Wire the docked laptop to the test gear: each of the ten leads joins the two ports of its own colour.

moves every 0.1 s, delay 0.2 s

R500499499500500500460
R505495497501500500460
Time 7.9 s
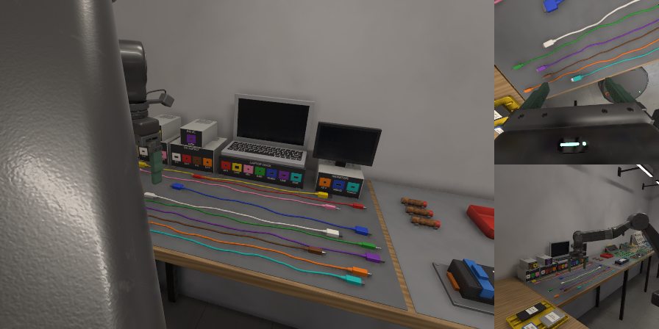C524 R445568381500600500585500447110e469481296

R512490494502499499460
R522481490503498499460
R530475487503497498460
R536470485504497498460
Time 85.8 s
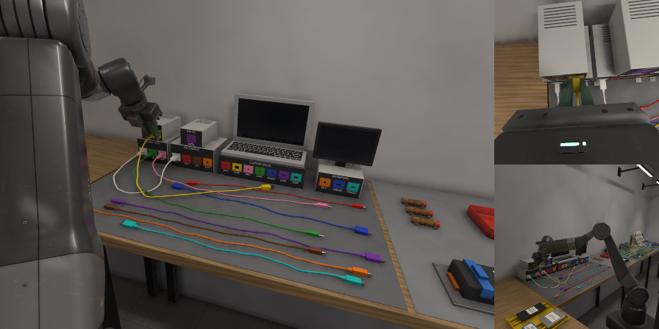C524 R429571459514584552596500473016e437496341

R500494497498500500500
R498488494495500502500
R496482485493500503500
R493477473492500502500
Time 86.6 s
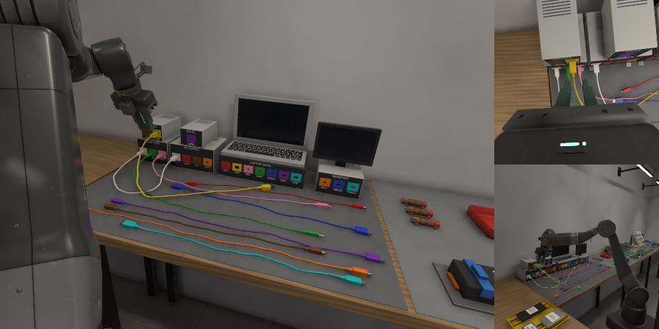C524 R432561445514590541595500467022e440491332

R553501481500518500500
R555501481499518500500
R554501481499518500500
R554501481500518500500
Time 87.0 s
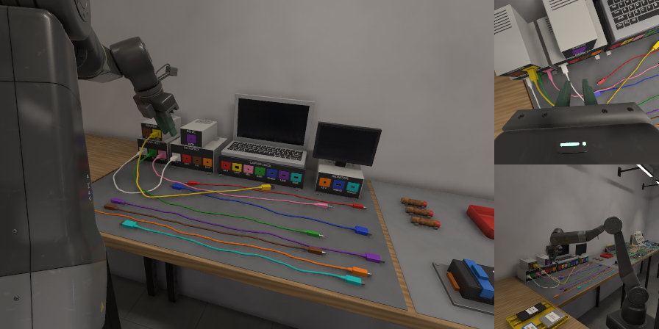C524 R454561436524590536583500444022e447487326

R554500481500518500500
R554500481500518499500
R554501481500518499500
R554501481500518500500
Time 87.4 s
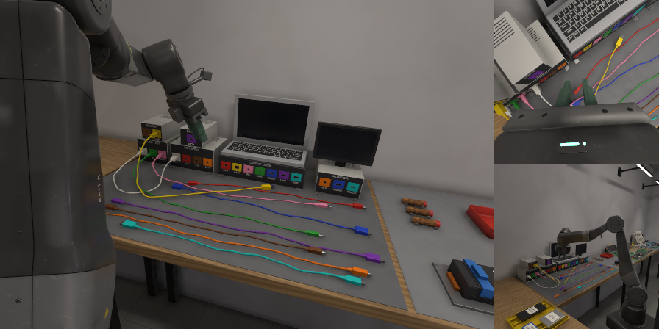C524 R478562429533590528564500423022e453486324

R554500481500518500500
R553500482500518499500
R551507486500517499500
R547518492500514500500
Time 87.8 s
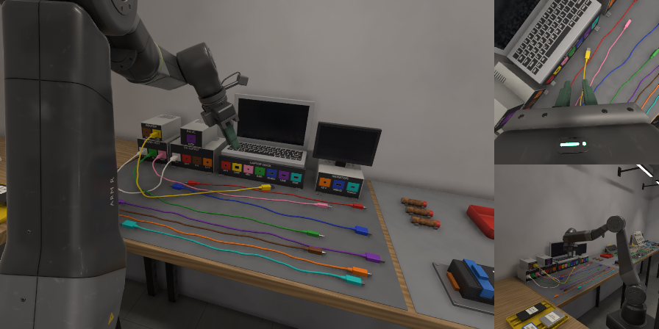C524 R502563422539590518541500409022e460486325

R537529500500510500500
R524537509500505499500
R513536512
R507527509
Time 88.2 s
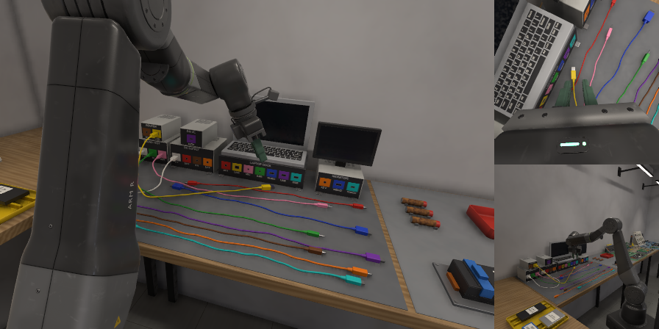C524 R519574423542590511526500404022e466491334

R504514505500500500500
R501505502
hold
hold
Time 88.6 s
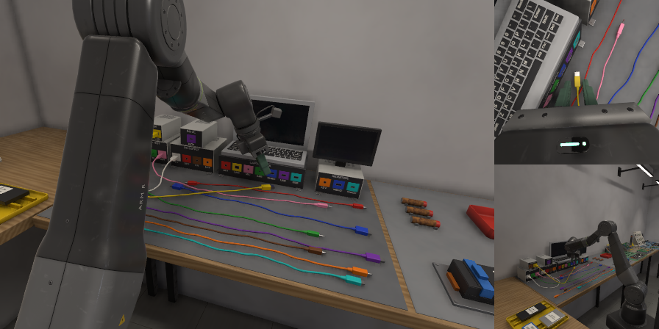C524 R521583426542590511526500403022e467494340

hold
hold
R501508498500503500500
R503517498500506500500
R505522499500505500500
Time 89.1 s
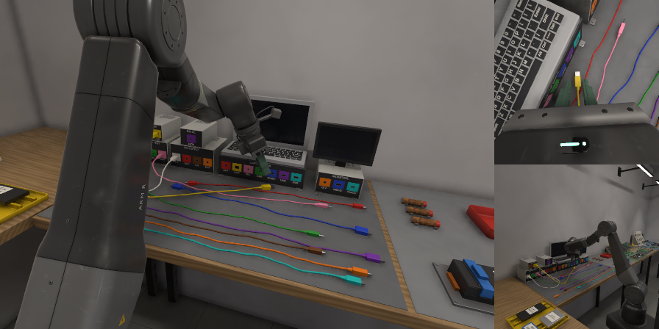C524 R521584426542590510524500403022e467494341

R505522499500503500500
R503518499501502500500
R501514499
R500507499
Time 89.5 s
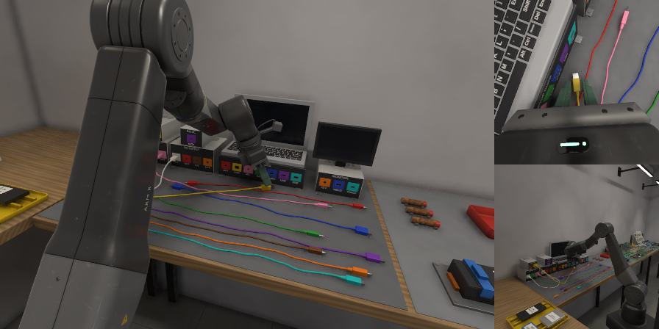C524 R523593426542590508519500402022e469497345

hold
hold
R499499499500500500478
hold
hold
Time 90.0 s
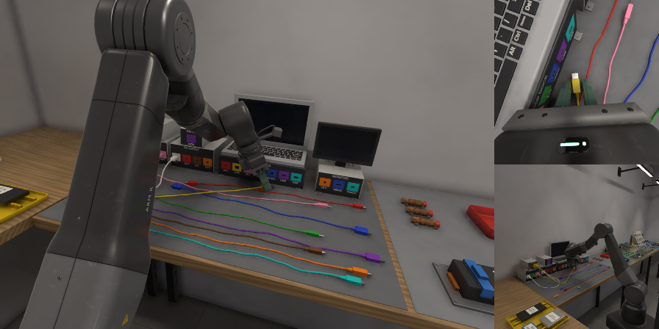C524 R522595426543590508519500402022e469498346

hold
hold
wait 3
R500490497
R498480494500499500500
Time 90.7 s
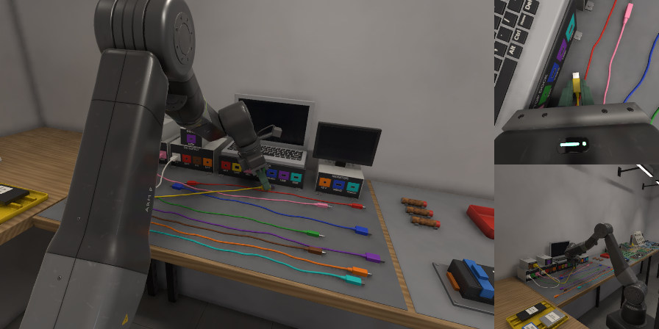C524 R522595426543590508519500402014e469498346

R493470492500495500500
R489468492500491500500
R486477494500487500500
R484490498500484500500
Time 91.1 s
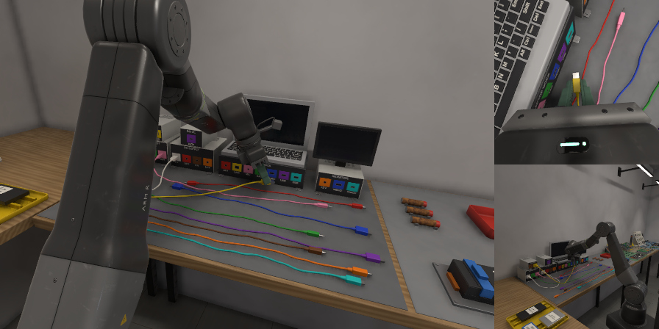C524 R521588424542590510522500402015e468495341

R484497501500483500500
R484497502500482500500
R483497502500482500500
R483497501500482500500
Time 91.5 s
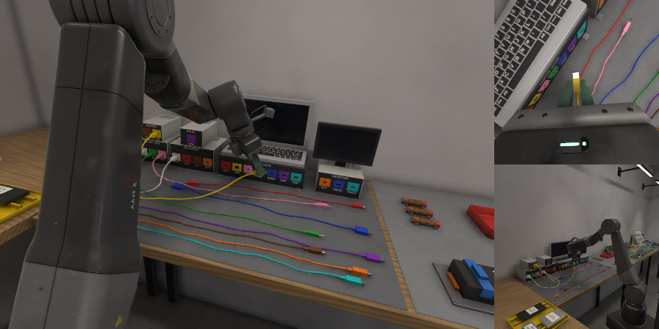C524 R514582423539590519543500410014e465490333

R483497501500482500500
R483498501500482501500
R483497501501482501500
R484497501501482500500
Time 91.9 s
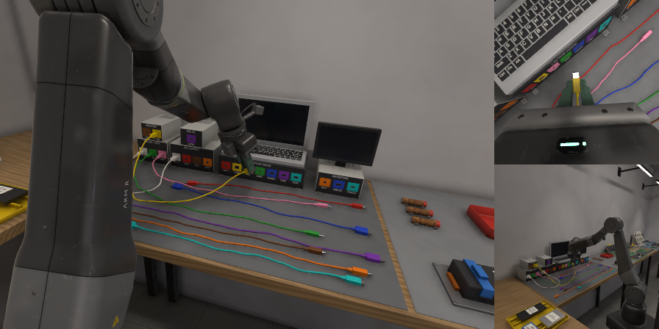C524 R506581424532590529569499428014e463487327

R484497501500482500500
R484498502500482500500
R485502505500482500500
R489507508500483500500
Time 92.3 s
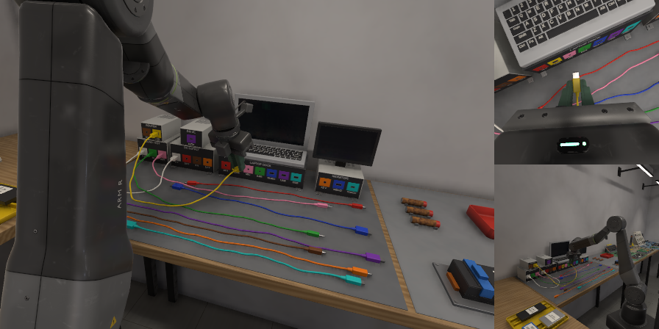C524 R499580425522590537586500449014e462486324

R496515513500487500500
R503519517500491500500
R506514517500495500500
R505505515
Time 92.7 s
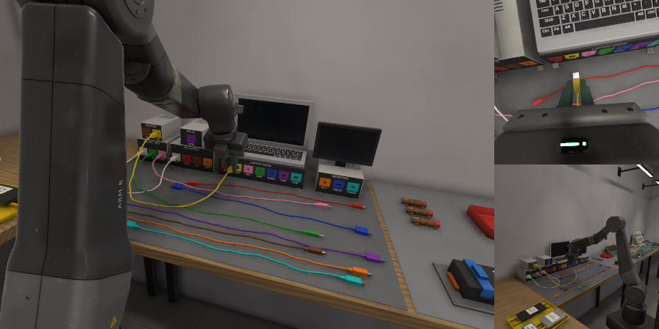C524 R495585429513590541595500470014e463488330

R502500508501499500500
hold
hold
hold
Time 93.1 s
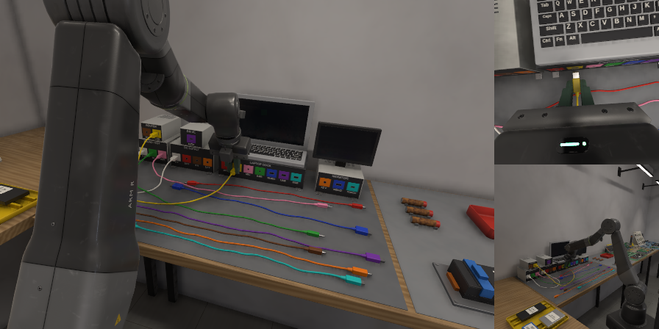C524 R497588435512590542596500473014e464490334

R502500503
R503499507
R503499508
R502499507
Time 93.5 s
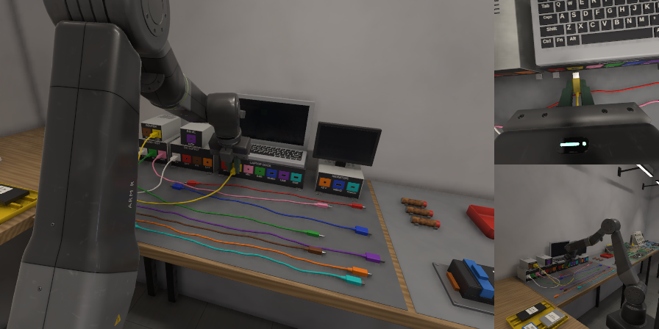C524 R497588436512590542596500473014e464491335

hold
R502498503
hold
hold
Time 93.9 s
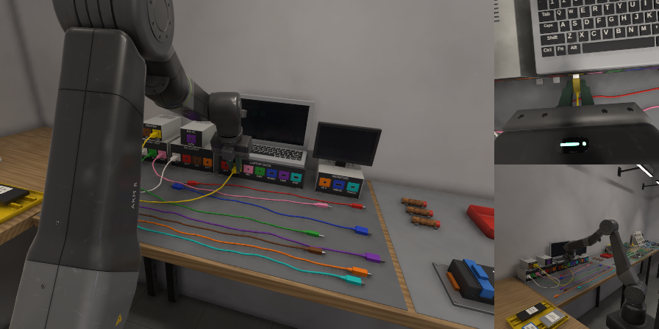C524 R498588438511590541596500473014e464492337

R502498504
R503498508
R504498511
R505499512
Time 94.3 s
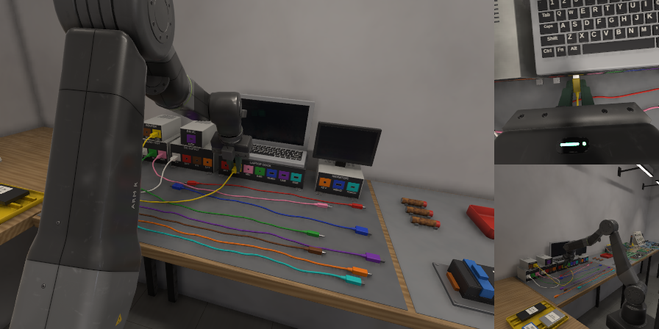C524 R498588439511591541596500473014e465492338

R504499510
hold
hold
R502499503
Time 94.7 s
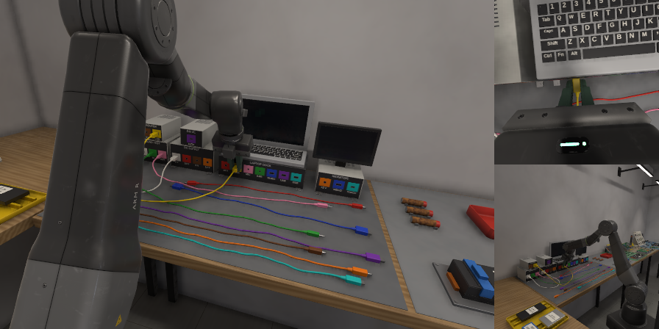C524 R498588440511591540596500473014e465493339

R500499499
R500499498
hold
hold
R500498498500500500510
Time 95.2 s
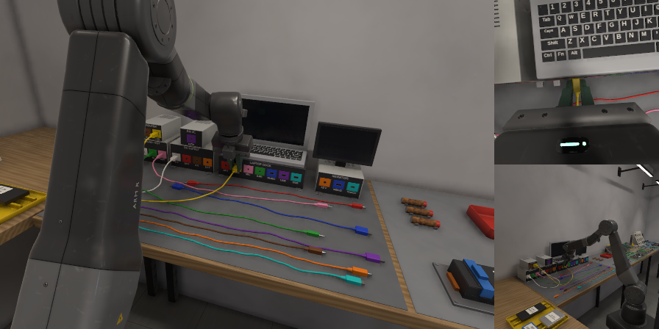C524 R498588440511590542596500473014e465492338

R500498498500500500508
hold
hold
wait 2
R500495497
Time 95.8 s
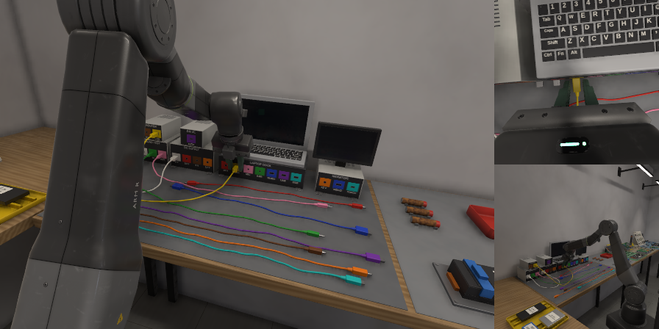C524 R498587440511590542596500473024e464492337

R498487492
R494480481500500500496
R490477468
R488481468500495500500
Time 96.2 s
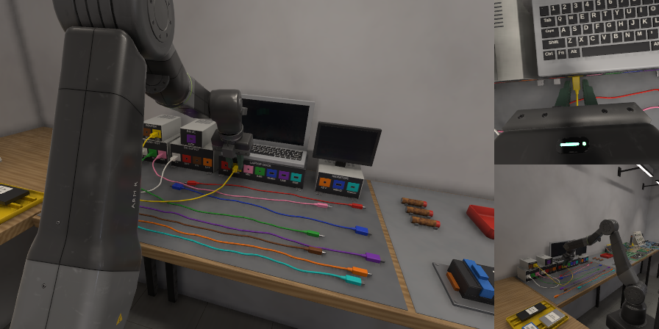C524 R498585438511590542596500473022e464491335

R488490479500488500500
R489498490500483500500
R490500496500482500500
R491500499500482500500
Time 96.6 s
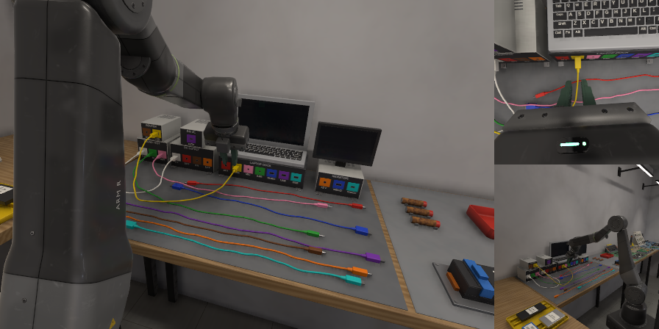C524 R493578426507590543599500485018e462485322

R492500500500481500500
R491500500500481500500
R491500500500482500500
R491501500500482500500
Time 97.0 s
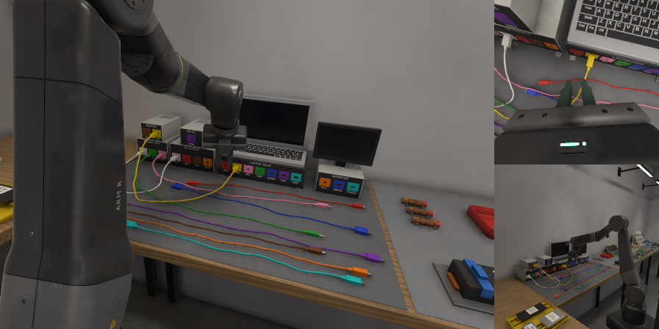C524 R489578426496590544600500510018e463485322

R491500500500481500500
R491500499500481500500
R491500499500482501500
R491500499500482501500
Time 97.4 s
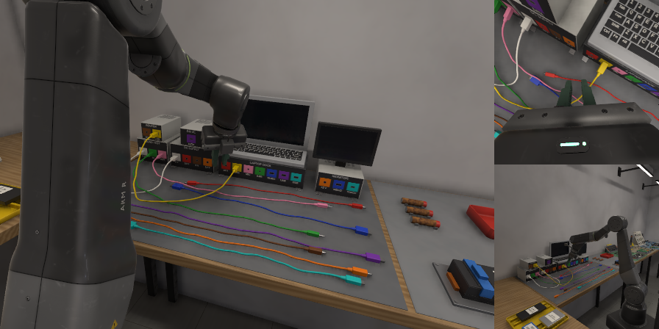C524 R485578426483590540591500541018e465486324

R491500500500481500500
R491500500500481500500
R491501499500482500500
R491501499500482500500
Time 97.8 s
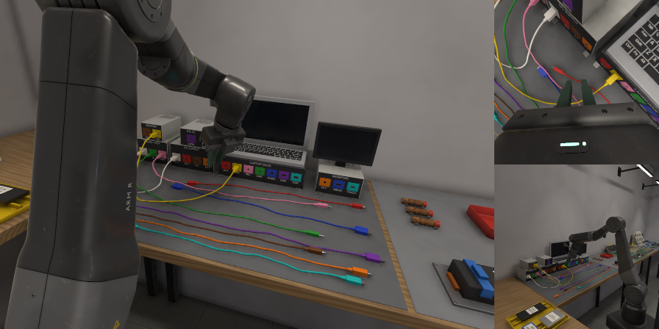C524 R481579427472590533576500565018e466488328

R491500500500482500500
R492501500500482500500
R492501499500481500500
R491502499500481500500
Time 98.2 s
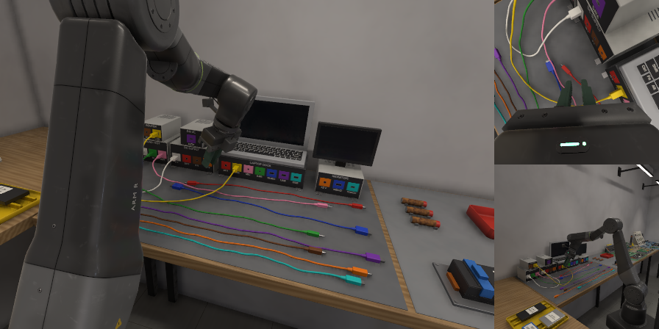C524 R477579427464590524556500583018e467490333

R491503499500482500500
R491502499500482500500
R491502499500482500500
R492502500500482500500
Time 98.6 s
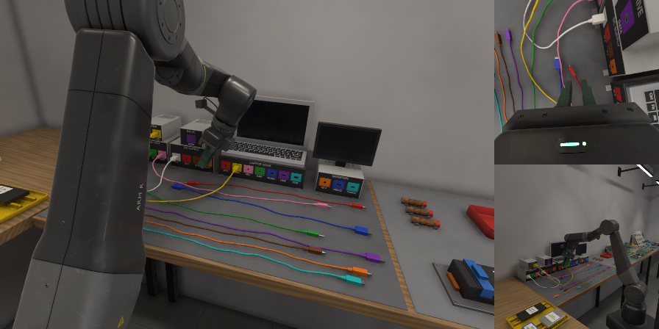C524 R473581427459590513530500595018e467493338

R493503500500483500500
R494502499500486500500
R495501499500490500500
R497500499501494501500
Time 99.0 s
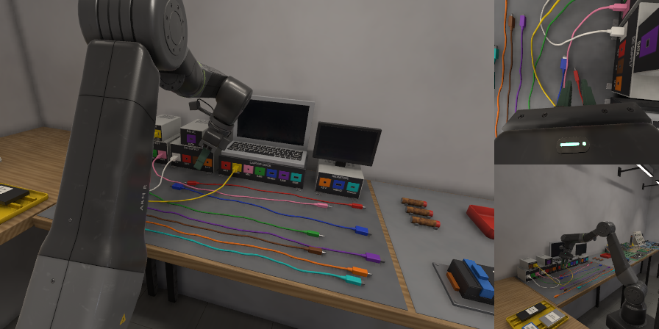C524 R470582427457590501504500600018e467496344

hold
R500499499500500500500
R500499499
hold
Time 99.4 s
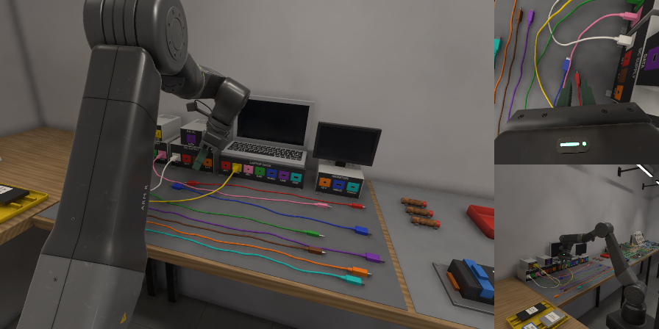C524 R469582427456590498496500600018e467497345

R499504499
R496513500
R494520500
R493524499500501500500
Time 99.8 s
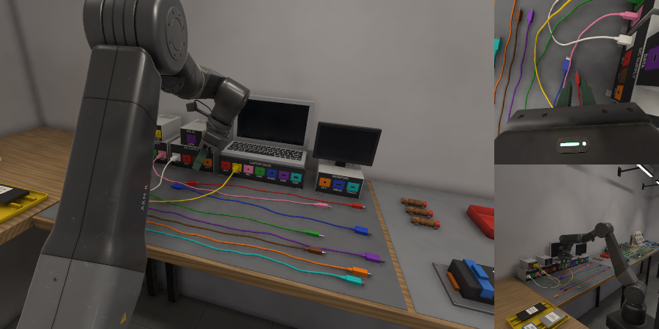C524 R468584427456590498496500600018e466497345

R495522499
R498518499
R500511499
R500504499
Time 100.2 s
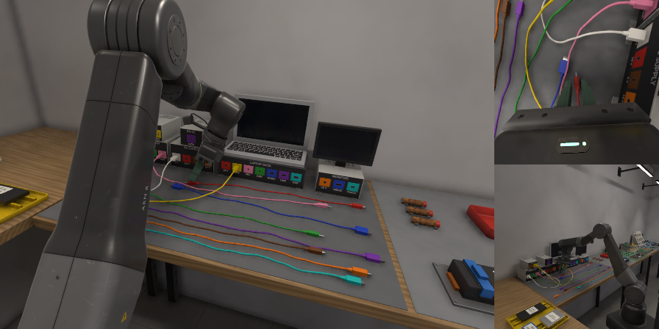C524 R466594427456590499497500600018e466499349

hold
hold
R500499499500500500482
hold
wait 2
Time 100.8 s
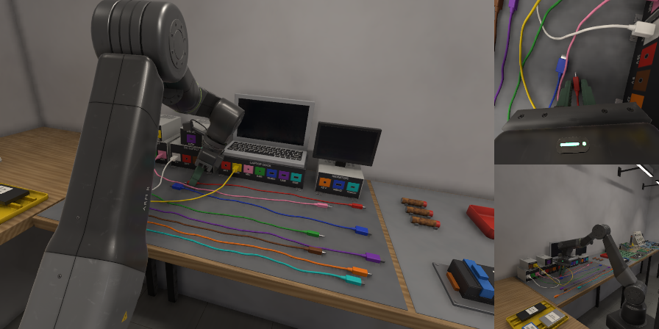C524 R466596427456590498497500600018e466500349

hold
hold
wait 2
R500488499
R497477499500501500500
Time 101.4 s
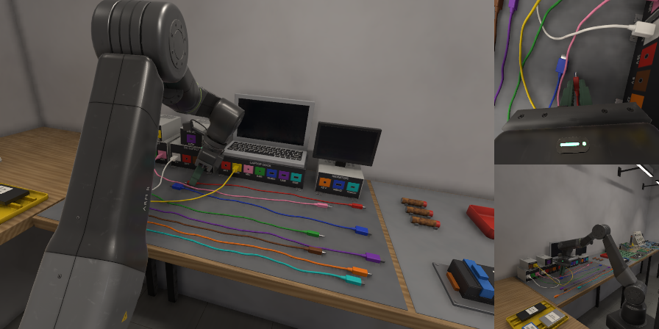C524 R466596427456590498497500600010e466500349

R487467501500504500500
R477463505500507500500
R467462507500510500500
R462463508500512500500
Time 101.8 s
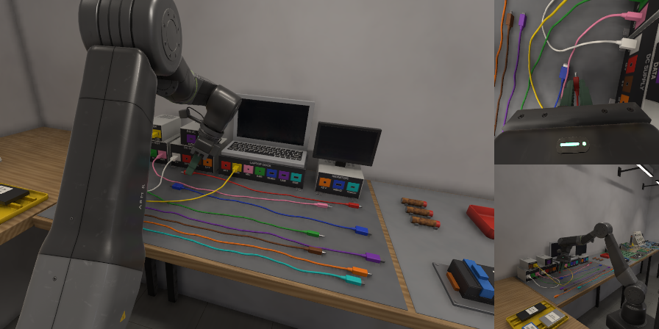C524 R460584428457590501503500600010e463496344

R460464509500513500500
R460464509501513501500
R460465509501513501500
R460465508500513500500
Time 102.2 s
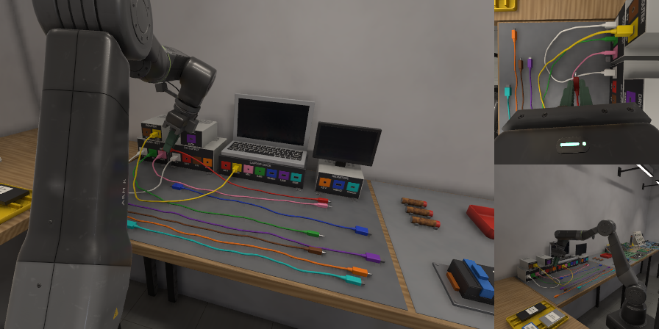C524 R443568432458590509522500598010e456492337

R460464508500513500500
R460464508500513501500
R460465508500513501500
R460465509500513500500
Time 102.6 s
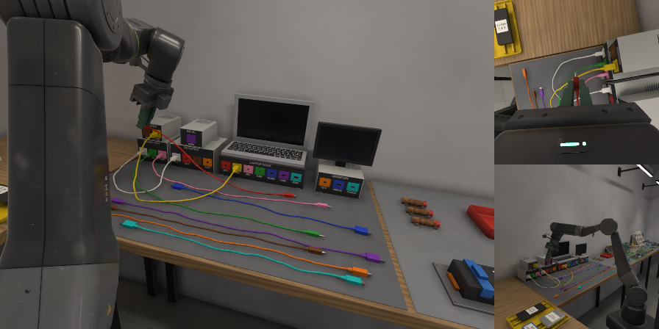C524 R425553436461590518541500591010e449490333

R460465509501513500500
R461465508501513500500
R461465508500513501500
R463467507500514501500
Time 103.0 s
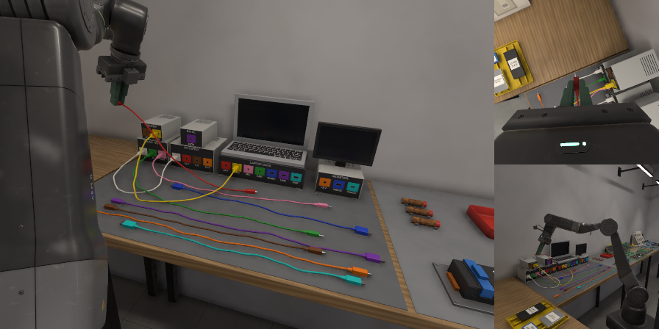C524 R407537440465590525559500581010e442491333

R475477500500515500500
R492488490500515500500
R514503479501515501500
R531517471501514500500
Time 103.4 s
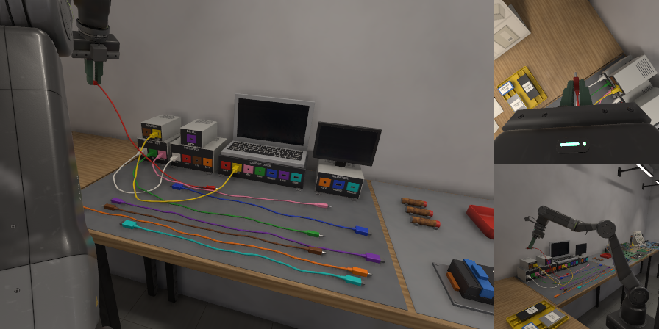C524 R396528440471590532575500566010e436492332

R538524468500513500500
R538525468499513500500
R538525468499513499500
R538525468500513499500
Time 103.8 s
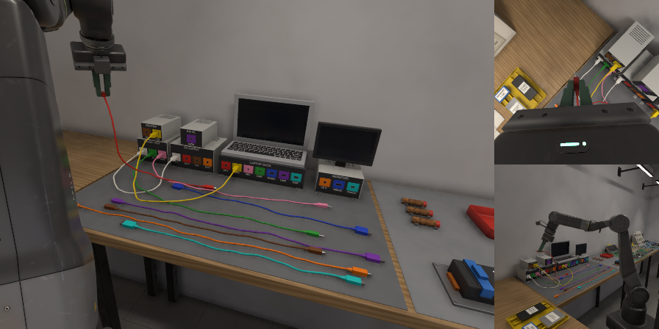C524 R411537427478590538587501549010e445483315

R539526470500514500500
R539528475500515500500
R538533487499515500500
R537536501499516499500
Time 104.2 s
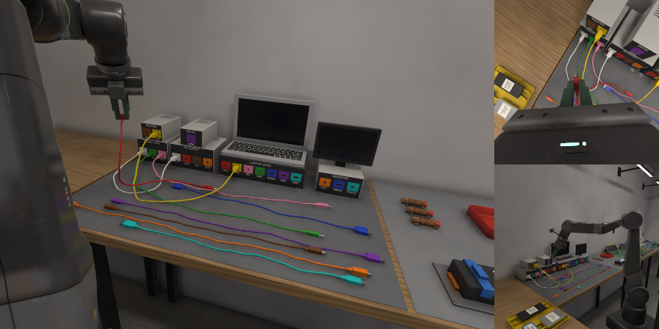C524 R426547416485590542595501532010e450480304

R532538516500516499500
R527537527500515500500
R525537532500514500500
R523536534500513500500
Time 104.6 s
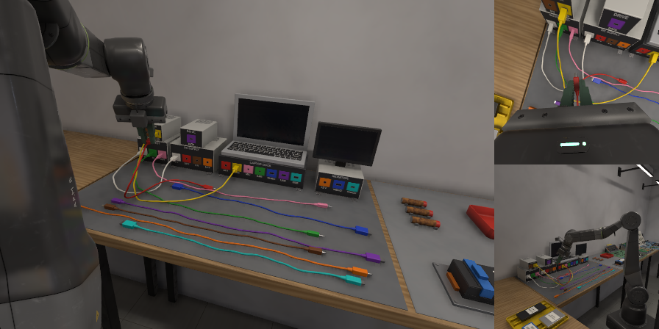C524 R442565421497590543600500507010e451482309

R521535534501514500500
R519534534501515499500
R514529530501514499500
R510523526500512500500
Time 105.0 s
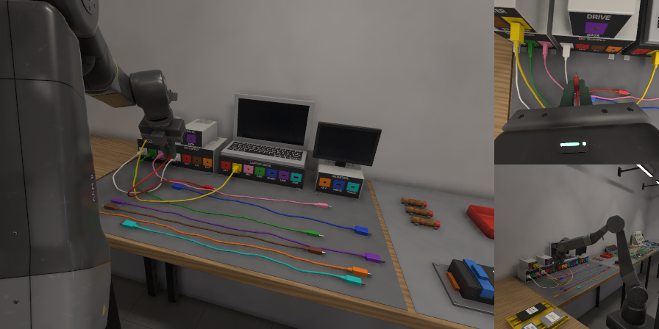C524 R450580435505590543599500488010e449486324

R507512520501507500500
R505504515
R503499508
R501499502500500500500
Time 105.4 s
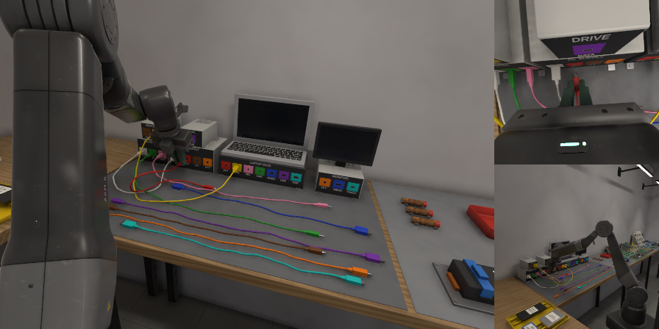C524 R454588447512590542596500474010e447494340

hold
hold
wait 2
R501499503
R503499507
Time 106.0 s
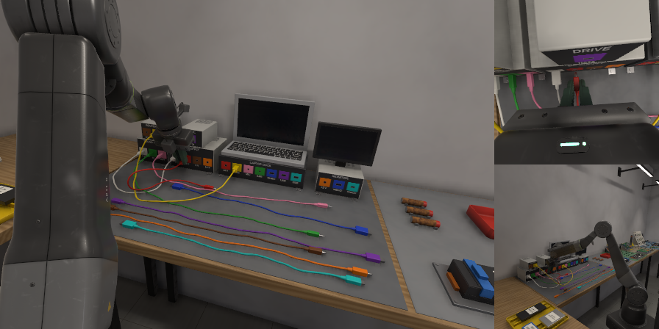C524 R454588448512590542596500474010e447494340

R503499508
R503499507
R503499505
hold
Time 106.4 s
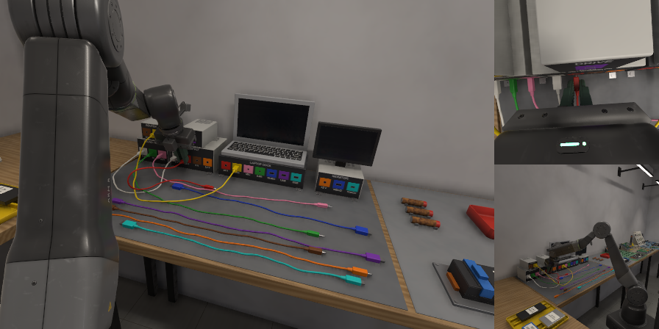C524 R455588450512590541596500474010e447496343

hold
R503499505
R504499508
R504499509
R504499510
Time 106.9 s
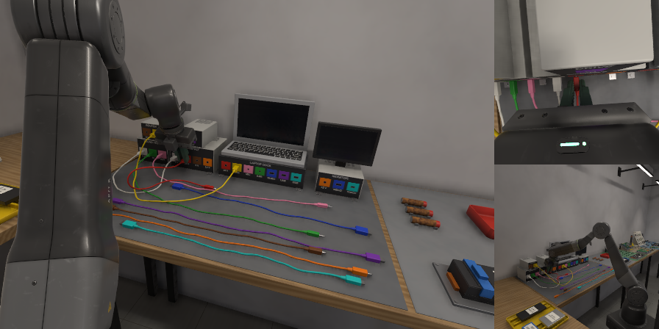C524 R455588451511591541596500474010e447496344

R504499511
hold
hold
R503499507
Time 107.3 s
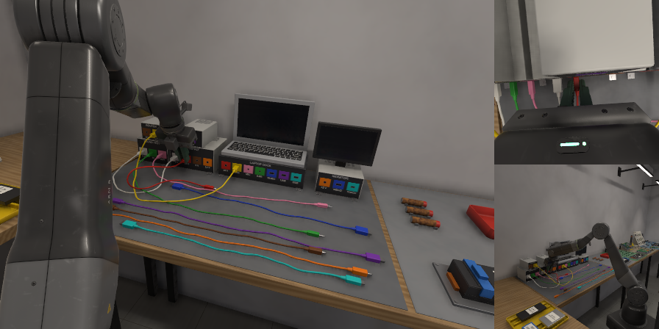C524 R455588451511591539596500473010e447497345

R502499503
R501499501
R501499499
R501499498
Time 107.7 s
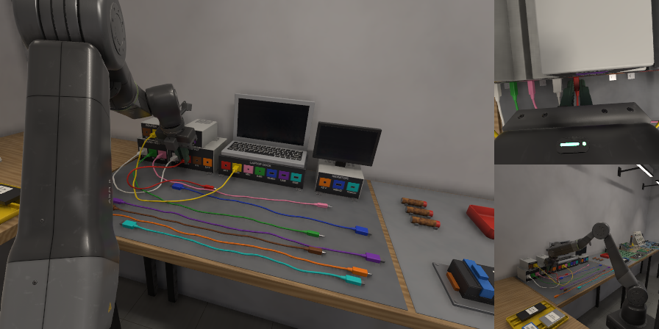C524 R455588451511591541596500474010e447497344

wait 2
R501499498500501500510
R501499498500501500508
R501499498500500500500
hold
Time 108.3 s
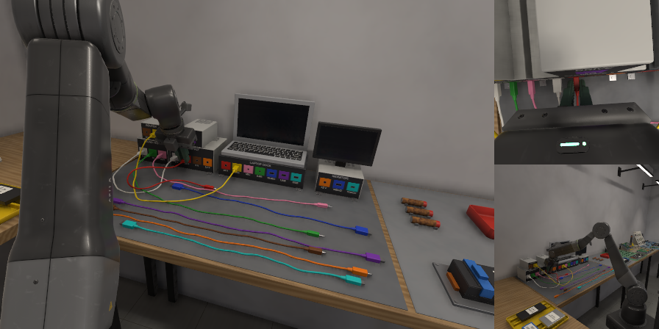C524 R455588451512590542596500473010e447496343

hold
hold
R499494496
R497486492
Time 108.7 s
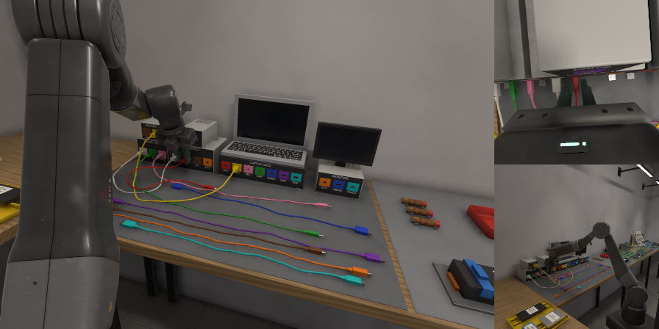C524 R455588451512590542596500473018e447496343

R495479481
R492477468500501500500
R494481466500506500500
R501490476500512500500
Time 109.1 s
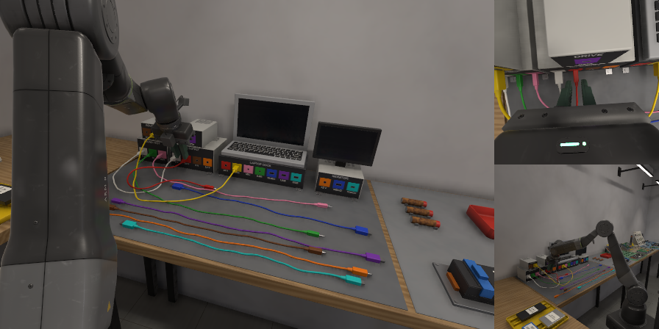C524 R453581443512590542596500473018e448491334

R507498486500517500500
R510501490499519500500
R510500492500519500500
R511500492500518500500
